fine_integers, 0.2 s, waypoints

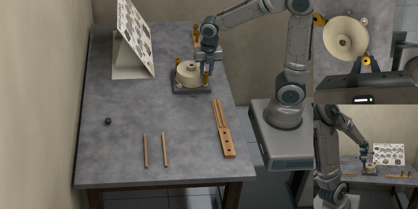R 375 -141 93, 0 -2 -100, -100 -5 0, 25. Base. Camera 656 1277 1161, -4 -75 -66, -100 5 0
37470,-14064,9280,22690,-21553,235,2545,0,0,0

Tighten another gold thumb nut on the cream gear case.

37477,-13851,9273,16420,-26866,249,0,1,1,3
